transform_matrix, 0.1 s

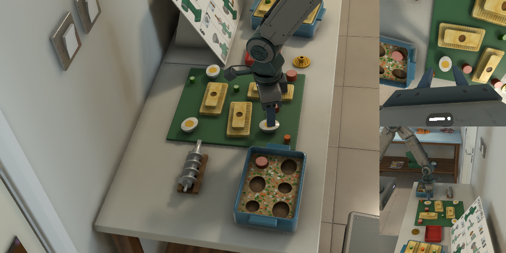R 470 -4 75, -1 0 -100, 38 -92 0, 49. Base. Camera 245 924 1047, 30 -63 -72, -94 -31 -13
matrix: 0.924 0.383 -0.007 0.470 0.383 -0.924 0.002 -0.004 -0.006 -0.004 -1.000 0.075; gripper: 0.049
base: 0.000 0.000 0.000

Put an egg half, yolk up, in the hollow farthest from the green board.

matrix: 0.957 0.290 -0.008 0.470 0.290 -0.957 0.003 -0.010 -0.007 -0.005 -1.000 0.055
